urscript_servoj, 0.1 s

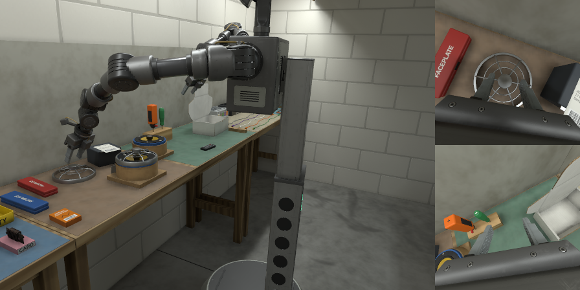R joints 123 48 -133 130 -71 -35 12, 533 -407 290, 60 -28 -75, -42 -91 0, 64. L joints 86 23 -124 58 -34 -3 -52, 750 296 83, 48 -4 -88, -7 -100 0, 53. Torso joints 869. Base. Camera -191 1304 531, 29 -91 -29, -95 -31 3
servoj([2.1460, 0.8434, -2.3184, 2.2645, -1.2415, -0.6091, 0.2029]) # right
rq_move(107) # right
servoj([1.4948, 0.4071, -2.1612, 1.0045, -0.5887, -0.0481, -0.9057]) # left
rq_move(133) # left
set_torso([0.869])
set_base([0.000, 0.000, 0.0000])

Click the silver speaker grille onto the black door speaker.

servoj([2.1977, 0.9430, -2.3186, 2.3470, -1.2473, -0.6737, 0.1051]) # right
servoj([1.4927, 0.4054, -2.1617, 0.9975, -0.5873, -0.0438, -0.9076]) # left
set_base([0.000, 0.000, 0.0004])
